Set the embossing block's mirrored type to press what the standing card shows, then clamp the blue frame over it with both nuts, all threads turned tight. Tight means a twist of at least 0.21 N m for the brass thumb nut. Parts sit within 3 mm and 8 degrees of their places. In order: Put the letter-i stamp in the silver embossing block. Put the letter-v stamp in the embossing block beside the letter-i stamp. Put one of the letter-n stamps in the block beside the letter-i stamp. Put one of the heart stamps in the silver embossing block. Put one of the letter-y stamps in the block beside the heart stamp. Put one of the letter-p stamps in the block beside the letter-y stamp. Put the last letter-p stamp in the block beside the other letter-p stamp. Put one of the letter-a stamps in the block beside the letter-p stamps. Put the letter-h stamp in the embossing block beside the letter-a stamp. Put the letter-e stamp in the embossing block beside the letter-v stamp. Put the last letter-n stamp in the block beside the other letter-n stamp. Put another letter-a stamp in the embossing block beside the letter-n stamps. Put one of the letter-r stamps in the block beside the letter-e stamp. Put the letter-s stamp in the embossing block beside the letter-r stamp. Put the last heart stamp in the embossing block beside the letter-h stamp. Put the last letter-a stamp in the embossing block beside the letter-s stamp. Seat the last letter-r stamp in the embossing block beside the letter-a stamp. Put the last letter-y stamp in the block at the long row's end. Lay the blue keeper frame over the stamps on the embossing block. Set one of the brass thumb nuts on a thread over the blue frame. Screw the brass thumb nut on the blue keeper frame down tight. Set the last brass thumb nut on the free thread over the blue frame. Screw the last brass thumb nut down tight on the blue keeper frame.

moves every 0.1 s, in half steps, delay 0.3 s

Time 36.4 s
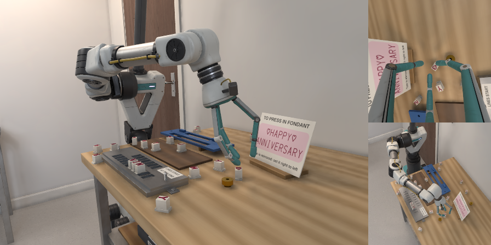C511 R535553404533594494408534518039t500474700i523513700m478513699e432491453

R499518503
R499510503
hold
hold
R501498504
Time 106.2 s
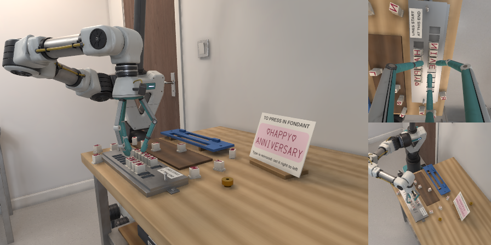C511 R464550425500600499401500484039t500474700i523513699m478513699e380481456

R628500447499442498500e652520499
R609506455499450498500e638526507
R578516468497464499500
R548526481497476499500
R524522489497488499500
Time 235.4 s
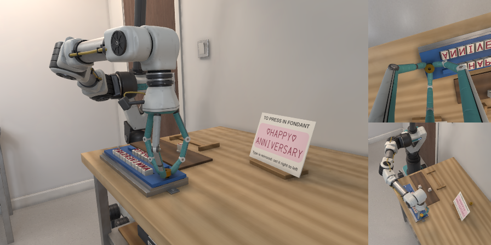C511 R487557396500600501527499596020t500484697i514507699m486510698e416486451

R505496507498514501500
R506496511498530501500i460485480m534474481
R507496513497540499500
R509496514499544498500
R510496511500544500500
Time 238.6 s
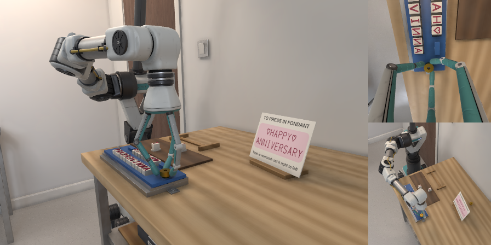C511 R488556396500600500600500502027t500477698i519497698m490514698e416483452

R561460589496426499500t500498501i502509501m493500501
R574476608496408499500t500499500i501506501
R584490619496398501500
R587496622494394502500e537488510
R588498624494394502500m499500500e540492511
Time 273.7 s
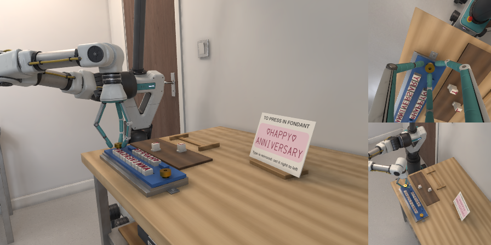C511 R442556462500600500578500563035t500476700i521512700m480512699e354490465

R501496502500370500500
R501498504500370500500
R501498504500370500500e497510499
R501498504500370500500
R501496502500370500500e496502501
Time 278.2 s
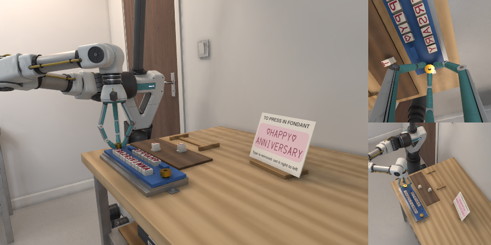C511 R442557462500600500410500544022t500483699i515509699m484509699e354493464

R501498504500626500500e496494501
R501498504500626500500
R501496504500628500500i489497497m510491497
R503496503500628500500t500509497i487496496m511490496
R503496503500628500500e498496501
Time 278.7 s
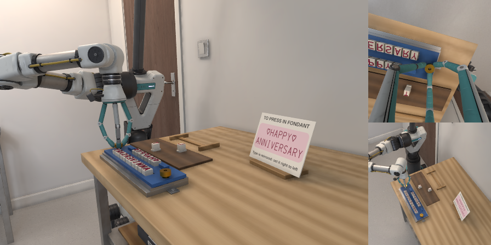C511 R442557462500600500477500597022t500483699i515509699m485509699e354491465

R503498503500628500500m511490495
R503496501500628500500
R503498501500618500500
R503496501500580500500
R503496501500540500500
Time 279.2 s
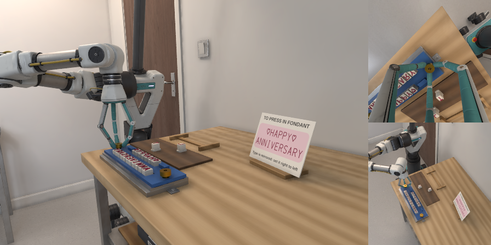C511 R442557462500600500569500573022t500483699i515508699m485509699e354490465

Re494496506
hold
hold
hold
R503496501500514500500t500507498i490498497m508493497
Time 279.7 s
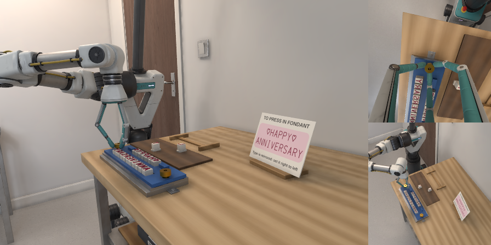C511 R442557462500600500597500526022t500482699i515508699m485509699e354490465

R503496501500526500500t500502499i497499499m502498499
R503496501500526500500t500499500i501500500m499500500e493498505
Rt500499500i501501500m499501500
Rt500499500i501502500m498501500
R501498502t500498500i501502500m498501500
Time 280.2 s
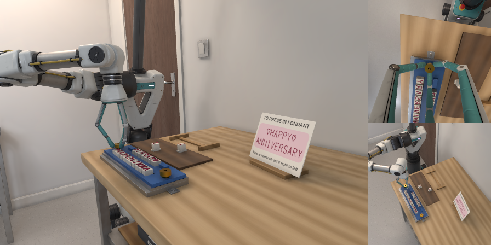C511 R442557462500600500599500516023t500481699i516508699m485509699e354489465

Rt500497500i502503500m497501500
Ri502502500m498501500
Rt500498500i502501500m498501500
Ri502501500
Rt500499500
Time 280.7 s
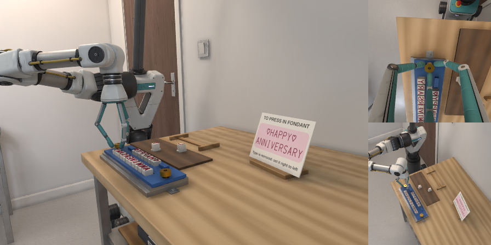C511 R442557462500600500599500512030t500478699i518510699m482511699e354488465

Rm499501500
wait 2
R501498502498454501500
R501498502498410501500
R501498502500380500500e494510500
R499498503500372500500
R499496503500370500500
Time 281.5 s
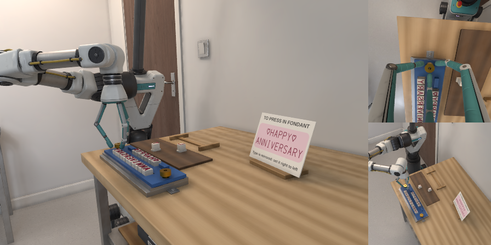C511 R442557462500600500598500519036t500476699i521512699m479512699e354489465

R501496504500370500500e496510499
R501498504500370500500
R501498504500370500500
R501498502500370500500e497508499
R501496502500370500500
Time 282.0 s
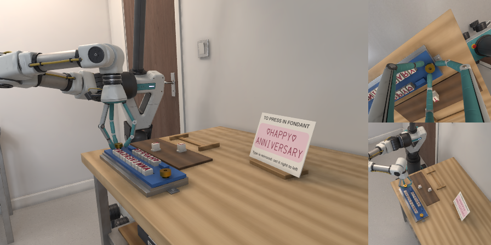C511 R442557462500600500540500591036t500476699i521512699m479512699e354491465

R501496502500370500500
R501498504500368500500e496510499
R501498502500368500500
R501498504499370498500
R501496504499370498500e496510501
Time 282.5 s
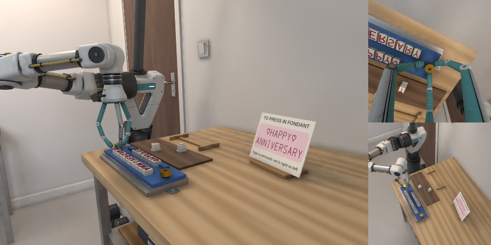C511 R442557462500600500444500583036t500476699i521512699m479512699e354492464

R499496503500370500500
R499498503498370501500e496506501
R501498502500370500500
R501498502500370500500
R501498502500370500500e496504501
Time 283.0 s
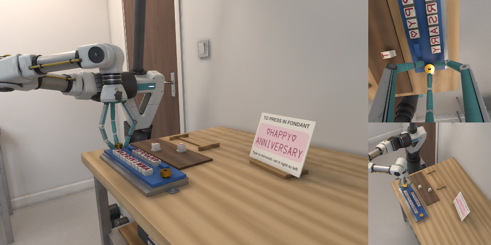C511 R442557462500600500401500487036t500476699i521512699m479512699e354494464

R501498502500370500500
R501496504500368500500
R501496504500368500500
R501498504500370500500e498506501
R501498502500370500500
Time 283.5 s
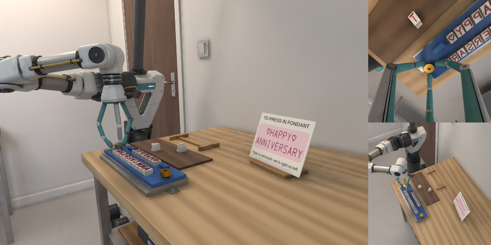C511 R442557462500600500449500414036t500476699i521512699m479512699e354494464

R501496502500370500500t500502500i498499500m501499500
R501498502500370500500t500504500i496498500m503498500
R501498502500374500500t500504500e496506501
R499498504500398500500t500504500i496498500m503498500
R499496504500430500500t500504500i497498500m503498500
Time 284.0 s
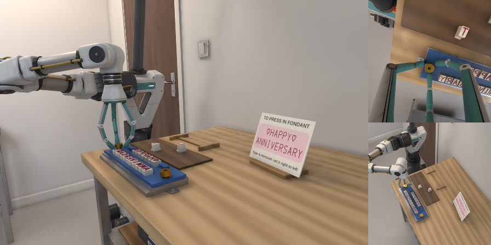C511 R442557462500600500546500411035t500476699i521512699m479512699e355496463

R501496504500474500500t500499500i497498500m503498501
R501496502500512500500t500505498i493496497m505497498
R501498502500556500500t500513495i483490493m515492494
R501498502500592500500t500512496i485491494m513493494
R501496502500612500500t500514496i481490493m516491494e499498503
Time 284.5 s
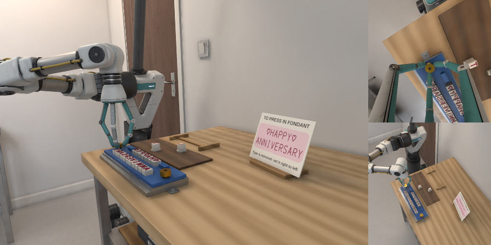C511 R442557462500600500592500460025t500481700i516510700m484509699e354496463

R501496504500620500500t500517495i476487490m520488492
R501496504498622501500t500519494i474486489m522487491
R501496502498622501500m521488491e495494504
R503496501500622500500t500517494i475487489m521489491
R503496501500622500500t500518494i475486489
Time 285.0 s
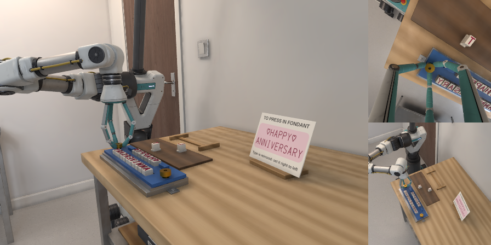C511 R442557462500600500549500413021t500483698i515509699m486508698e354496463

R503496501500622500500t500520492i472485487m525487489e497494503
R501496502498622501500t500523491i470483485m528486487
R500496500498622501500t500524491i468482485m529485487
R500496500500622500500t500525491i467481484m531485486
R500496500500622500500t500525490i466481483m531485485e493496505
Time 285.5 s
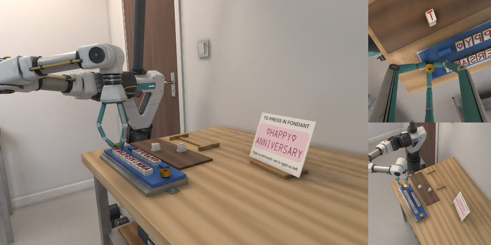C511 R442557462500600501450500413020t500483698i515509699m486507698e354494464

R500496500500622500500i467481483
R500496500498622501500
R500496500498622501500
R498496501498622501500e495496504
R498496501500622500500i467479483m533485485
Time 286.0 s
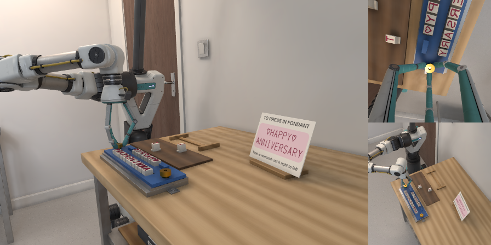C511 R442557462500600501402500480020t500484698i514509699m486507698e354493464

R498496501500622500500
R498496501500618500500e493494505
R498496501500596500500
R499496503498568501500
R499496503500538500500
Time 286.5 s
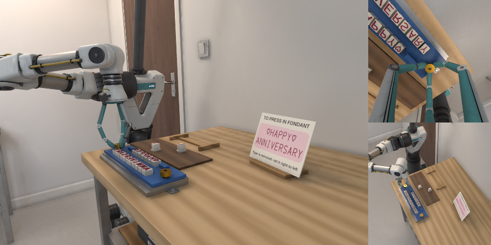C511 R442557462500600500433500574020t500484698i515509699m486507698e354492465

Ri465481483
hold
Ri464483483m530482485
hold
R497496503499502503500t500526490i461482481m531481484
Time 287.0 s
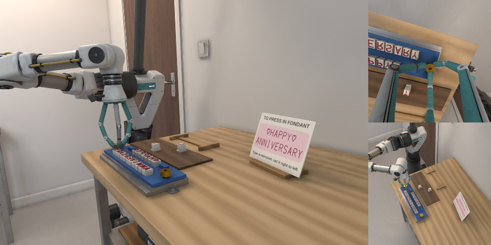C511 R443557462501600500467500594020t500484698i516508699m487509698e354492465

R496496506499516503500t500527489i460481480m533480483
R497498510500530500500
R496498512500540500500
R496498514500544500500
R498498513501544502500i459483480
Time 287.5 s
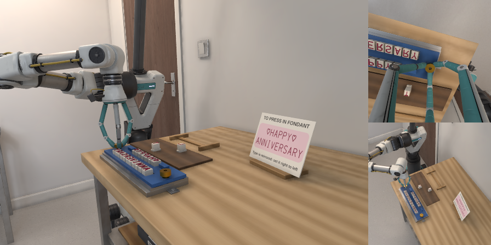C511 R443557462500600500470500595020t500484698i515508699m487508698e354491465

R498498513501544502500t500529489i458485480m531482484
R500496513502544499500
R502496512502544499500i459490481m531479483e498498501
R504496511500544500500i459492481m530477483e496494501
R504496511501544502500t500530488i458494481m528475483
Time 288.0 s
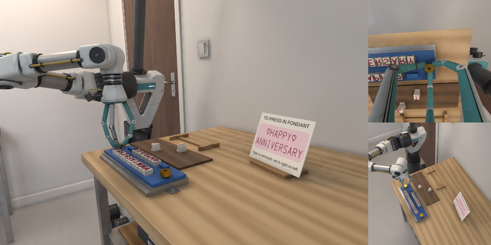C511 R442557462500600500502500600020t500482698i516504698m488509698e354491465

R506496511501544502500
R506496511502546499500i456498482m526472484
R506496511502546499500t501529489m525470484
R506496511502546499500i455500481m524469483
R508496510502544499500t501530488i455502481m524467483
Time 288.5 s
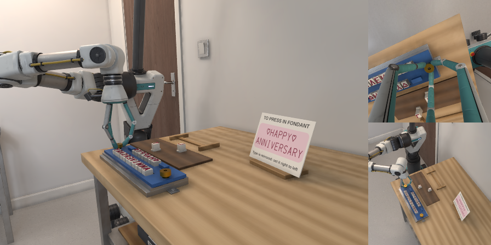C511 R442557462500600499536501593020t500483698i517500698m490512697e354490465

R508496510500542500500
R508496510500530500500t501530488i454505481m523465482
Rt501530488i453507481m522463482
Rt501530489i453508482m521462482
Rt501530488i453509482m520461482
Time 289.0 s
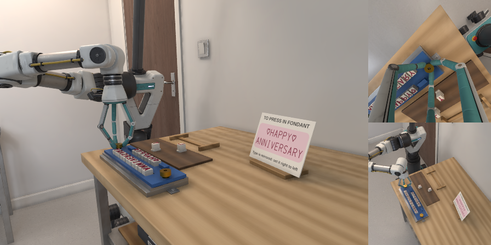C511 R442557462500600499567501574020t500482698i517498697m491512697e355490464

Rt501530488m518460482
R507496508t501523492i464503487m518472487
R501496504t500508498i489500497m506491497
R497494499t500499500i501500500m499500500
Rt500499500i501501500m498500500
R498492501i499501500m499499500
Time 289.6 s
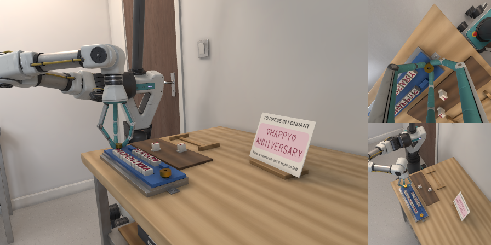C511 R443557462500600499570501572020t500481698i517498697m491511697e355490464

R498480501i499501500m499499500e494496508
R499464503500496500500t500497500i502503500m497500500e494490506
R501442504500484500500t500489501i509512501m486503501e498484505
R502424506500472500500t500484501i513517501m481506501e503482503
R504408505500458500500t500482501i514516501m480507501e506472504
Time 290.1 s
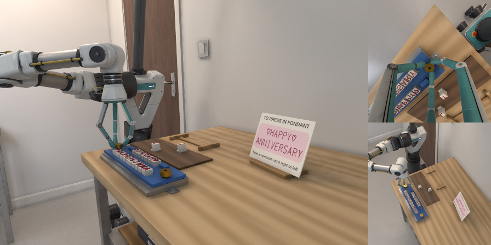C511 R442555462500600500570500571026t500480698i519498698m489514698e354489465

R505398507500450500500t500483500i514513500m483508500
R505404507500450500500t500485500i513510500m486507500
R505416507500454500500t500492500
R504436505500464500500
R504452505500474500500
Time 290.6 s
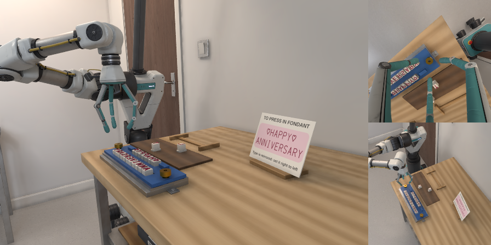C511 R443539463500600500552500586071t500456700i537519699m465521699e356484466

R504470505498484501500
Rm499500501
R501494504
hold
hold
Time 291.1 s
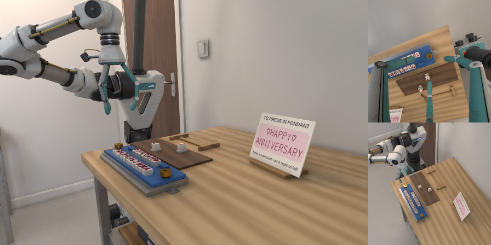C511 R443526463500600500527500596090t500448700i545525699m456526699e359479466

hold
hold
hold
hold
hold
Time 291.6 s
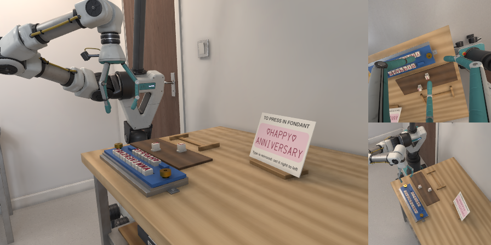C511 R443525463500600500527500596090t500448700i545525699m455526700e359479466

hold
hold
hold
hold
hold
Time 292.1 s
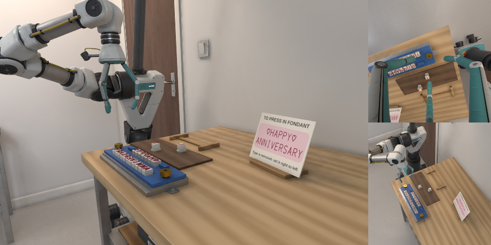C511 R443526463500600500527500596090t500448700i545525699m455526700e359479466

done
